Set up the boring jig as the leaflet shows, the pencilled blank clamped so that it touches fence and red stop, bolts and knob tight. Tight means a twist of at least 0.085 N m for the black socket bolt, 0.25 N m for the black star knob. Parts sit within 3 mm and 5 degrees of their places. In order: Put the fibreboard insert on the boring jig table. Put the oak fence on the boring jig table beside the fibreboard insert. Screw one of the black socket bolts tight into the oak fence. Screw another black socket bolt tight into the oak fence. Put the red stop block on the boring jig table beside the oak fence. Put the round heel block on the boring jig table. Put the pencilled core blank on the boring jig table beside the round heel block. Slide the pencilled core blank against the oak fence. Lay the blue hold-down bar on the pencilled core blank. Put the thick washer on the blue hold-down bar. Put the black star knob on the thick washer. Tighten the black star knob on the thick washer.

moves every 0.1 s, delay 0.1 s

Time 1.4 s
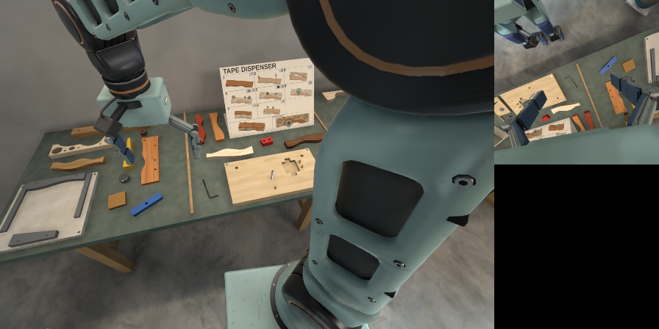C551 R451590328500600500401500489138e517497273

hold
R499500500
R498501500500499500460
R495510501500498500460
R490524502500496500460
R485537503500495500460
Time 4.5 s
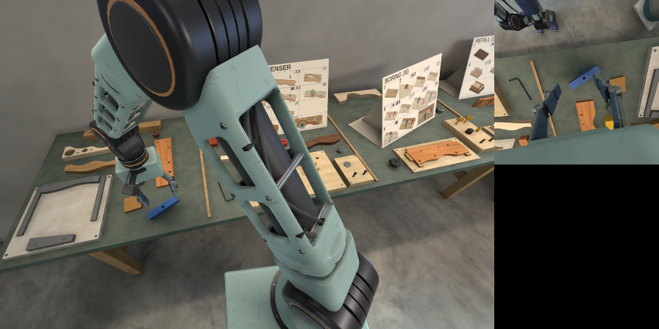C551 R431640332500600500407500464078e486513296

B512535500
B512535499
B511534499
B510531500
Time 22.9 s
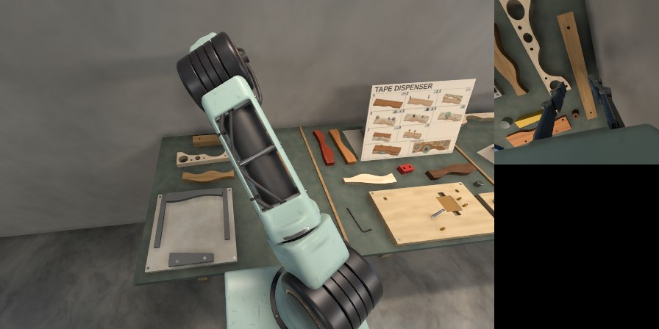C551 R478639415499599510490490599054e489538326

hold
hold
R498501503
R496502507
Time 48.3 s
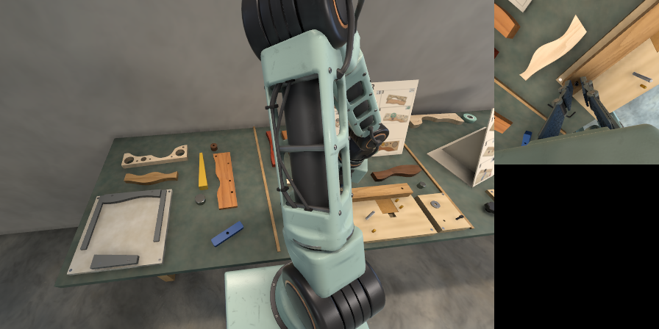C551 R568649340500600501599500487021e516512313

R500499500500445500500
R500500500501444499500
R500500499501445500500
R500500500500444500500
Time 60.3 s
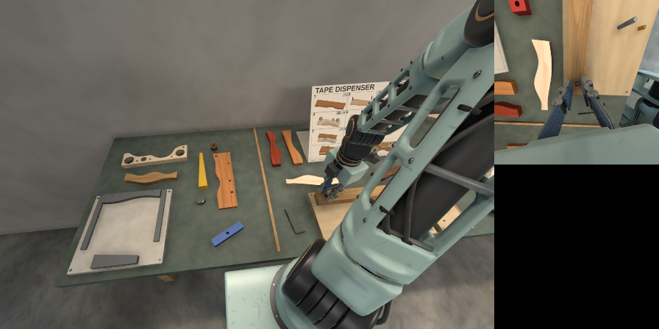C551 R567649340500600501541501409021e556505293

hold
hold
hold
hold
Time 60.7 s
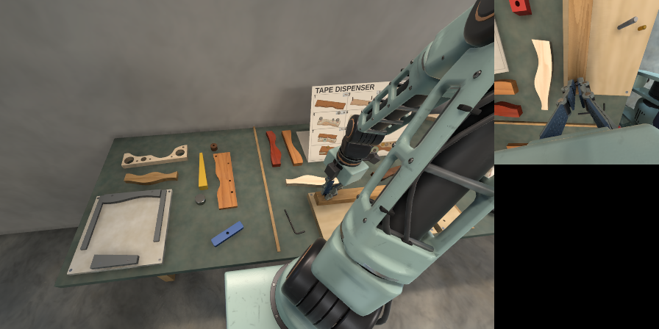C551 R567649340500600501541501409008e556505293

hold
R500500500500513500500
R500500500500534500500
R500500500500549500500
R500500500500554500500
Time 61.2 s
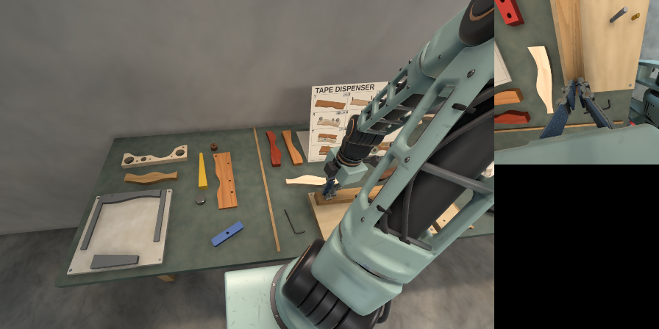C551 R567649340500600501509501400008e553505294

R500500500500555500500
R500500501500554500500
R500500501500554501500
R500500501500554501500
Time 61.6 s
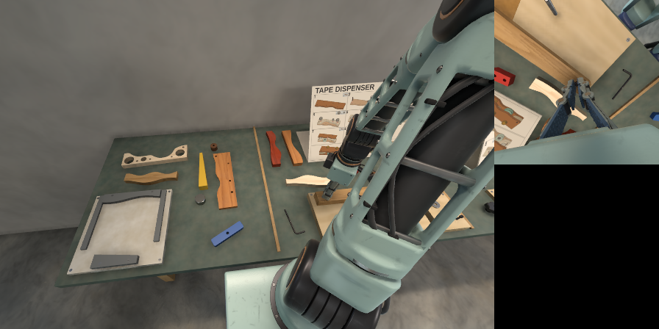C551 R568649340500600500433500426008e549504297

R500500501500554500500
R500500501500554500500
R500500501500555500500
R500500501500554500500
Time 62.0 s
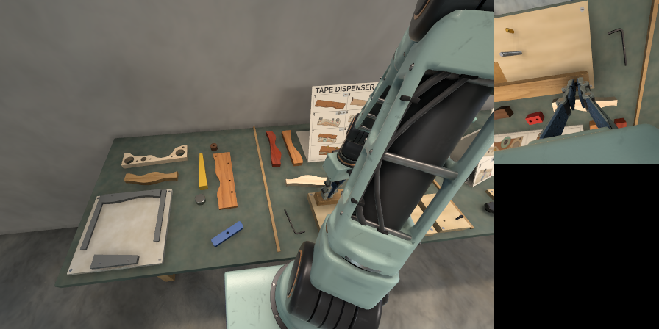C551 R568649340499600501400499499008e544504299

R500500501500554500500
R501500501500554500500
R501500501500554500500
R501500501500555500500
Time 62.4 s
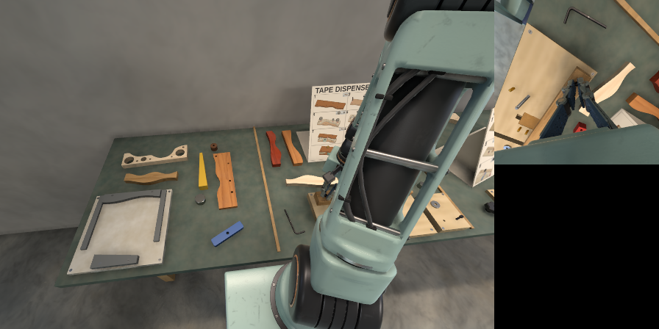C551 R568649340500600501430499572008e539505301

R501500501500554501500
R501500501500554501500
R501500501499554500500
R501500500499554500500
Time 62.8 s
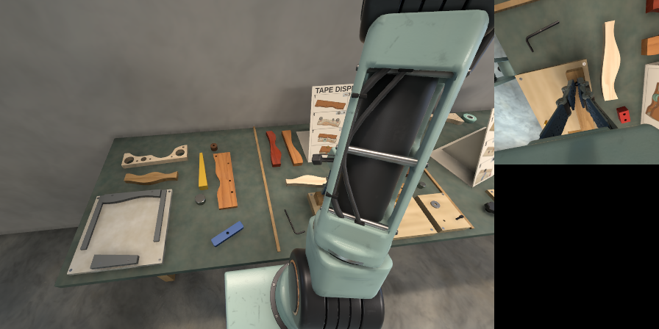C551 R568649340499600501505499600008e534506304

R501500500499555500500
R501500500500555500500e481505510
R501500500499554500500
R501500500499555500500
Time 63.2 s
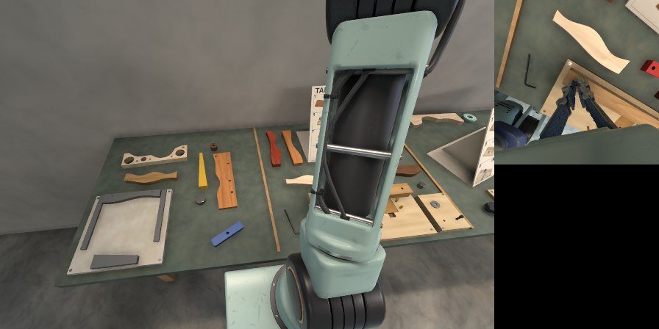C551 R568649340499600501577500564008e527508308

R501500500499548500500
R500500499499540500500
R500500500499526500500
R500500500500511499500
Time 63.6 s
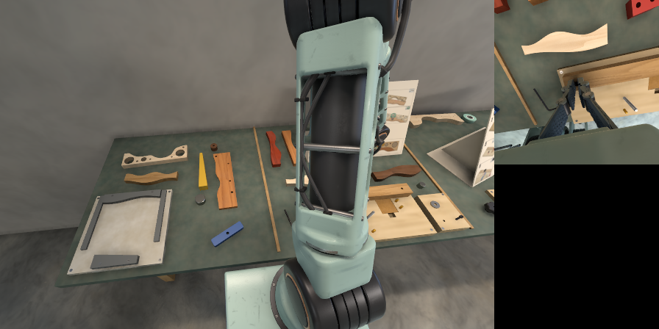C551 R568649340499600501600501504009e521511311

R500500500500503499500
hold
hold
R500500500500513501500
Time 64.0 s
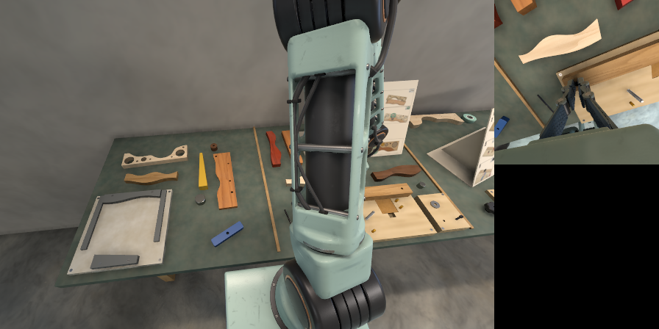C551 R568649340500600501600500499009e520511311

R500500500500523501500
R500500500500517500500
hold
hold
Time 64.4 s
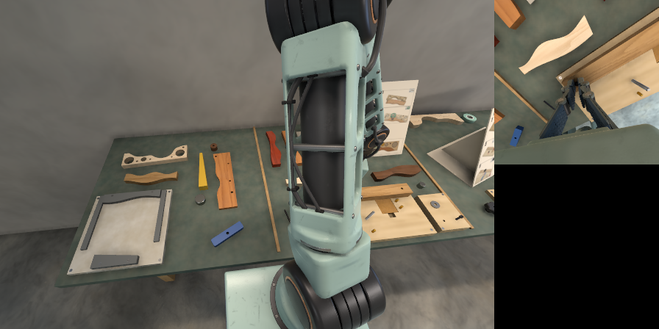C551 R568649340500600501597500477009e518512312

R500500500500500500513
hold
hold
hold
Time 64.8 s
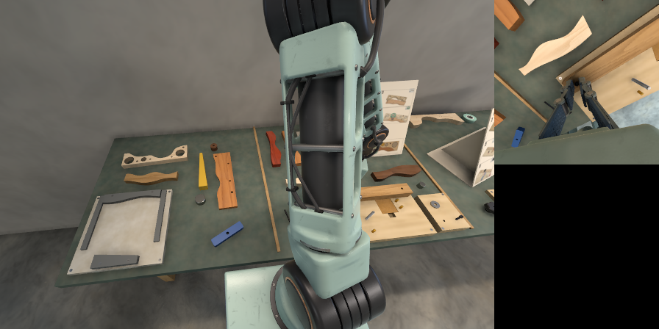C551 R568649340500600501597500476022e518512312

R500499500
R500495499
R502489499500499500500
R510482498500491500500
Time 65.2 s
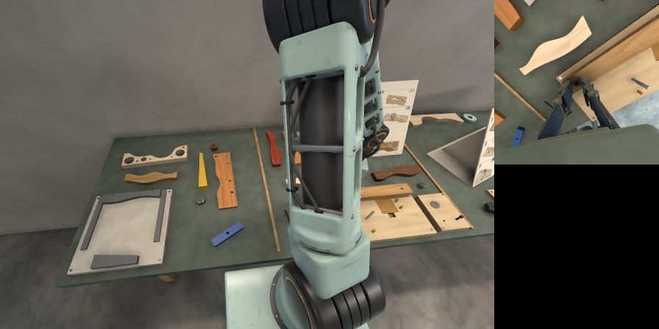C551 R568647340500600501597500477022e518511310

R520479497500481500508
R532484494500470500500
R540490493500463500500
R544495493500459499500
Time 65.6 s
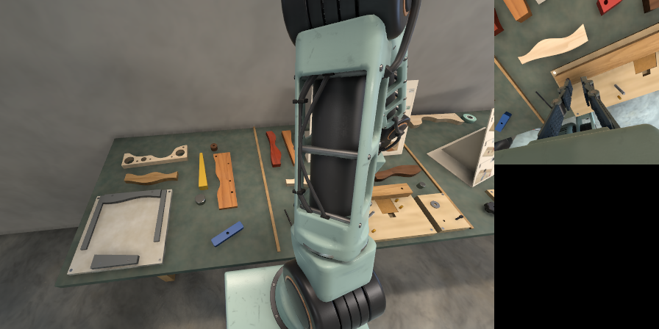C551 R579640338500600501599500511030e527507307

R544498493500458499500
R544499492500458499500
R545499492500458499500
R544499493501459499500
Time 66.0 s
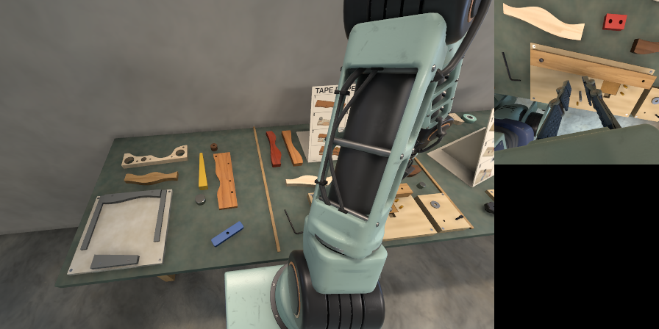C551 R598639335500600500575500567030e541509308

R544500493501458500500
R544500492500459500500
R544500492500459499500
R544500492501458499500
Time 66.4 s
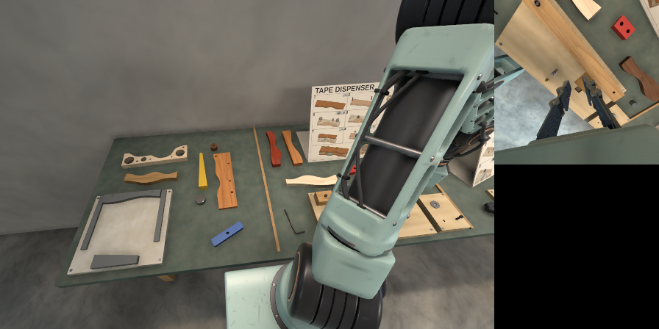C551 R617639332499600500521500598030e557512308

R543500493501458499500
R544499492501458499500
R544499492500459499500
R544500492500459499500
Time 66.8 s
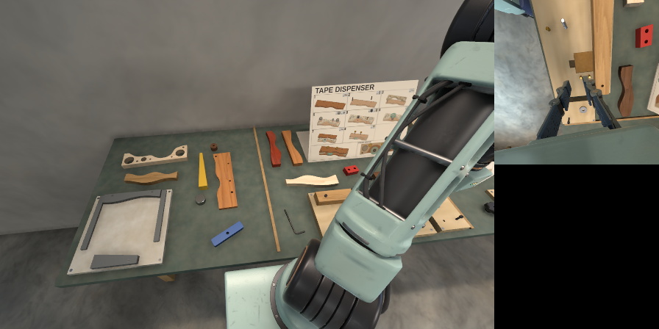C551 R636639328499600500460500592030e571517305

R544500493501458499500
R543500493501458499500
R543500492500458499500
R544502492500459499500
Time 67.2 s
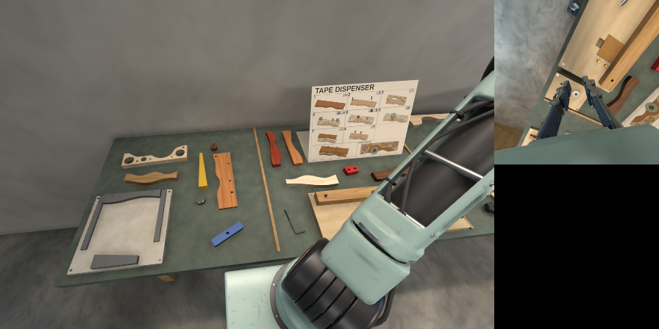C551 R655639325500600500414500550030e585525300

R543504492500460500500
R537508493500465500500
R528511495501473499500
R515512498501485499500
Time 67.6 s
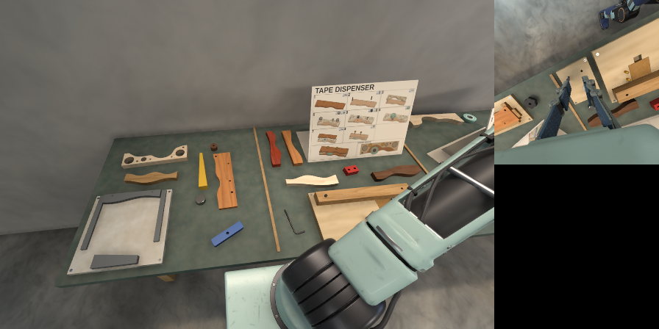C551 R672641322499600499400499498030e597536296

R505511499
hold
R500502500500500499500
hold
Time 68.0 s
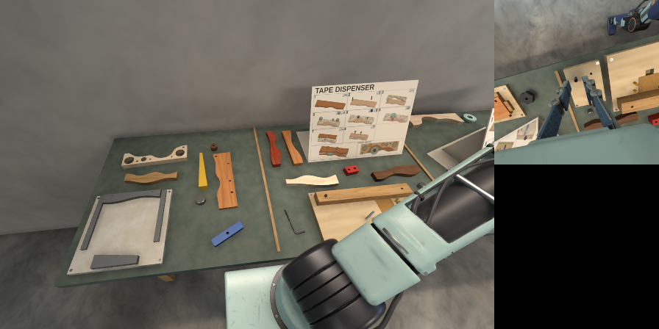C551 R674645322500600500401500489030e599538296

hold
R500504501500500500494
R501509502
R501513502500501500500
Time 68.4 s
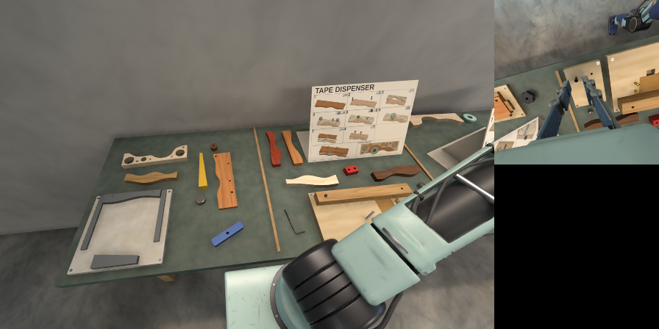C551 R674646322500600500401500489024e600539296

R501515501
R501512500
R501507501
R500503500
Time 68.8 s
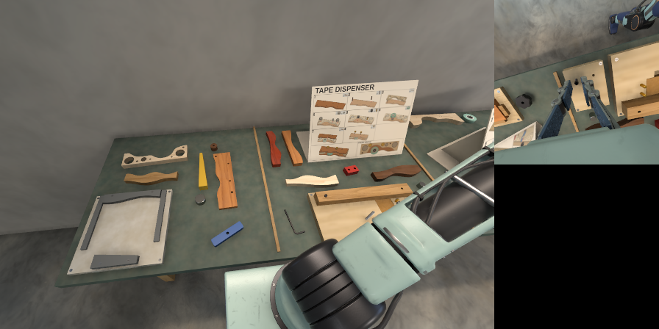C551 R675652322500600500401500490024e601541297

hold
hold
hold
R500500500500500500476
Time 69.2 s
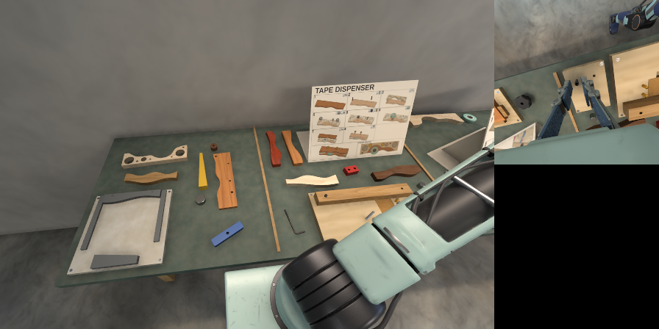C551 R675652322500600500401500490024e601541297

hold
hold
hold
hold
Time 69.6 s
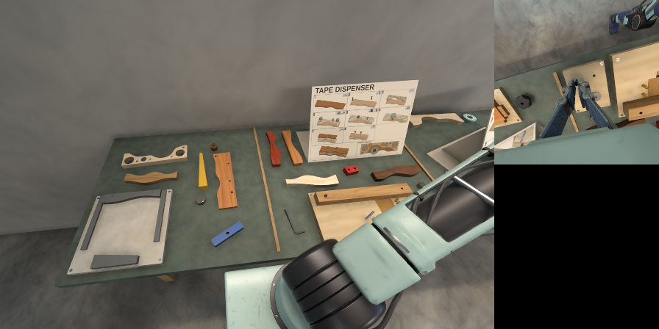C551 R675652322500600500401500490008e601541297

hold
R500497500
R500491500
R499481501500499500500
R498469501500497500500
